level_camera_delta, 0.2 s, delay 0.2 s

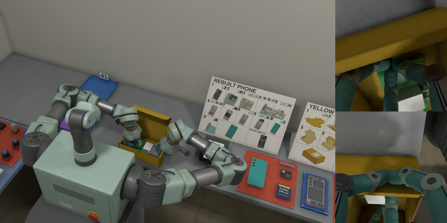R 54 1295 1002, -23 96 17, -80 -8 -60, 6, tips 0 -11 143, 7 -1 141, -13 8 145. L -91 1324 1090, 8 99 13, 14 -14 98, 2, tips 0 10 147, 9 -5 147, -6 -4 146. Base. Camera 2151, 4 71 71, 100 -6 0

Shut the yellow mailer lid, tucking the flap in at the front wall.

R500500500500500500494t500509495i488498493m519489488 L508483494495490495512t500505500i503498500m492496501 B500500500
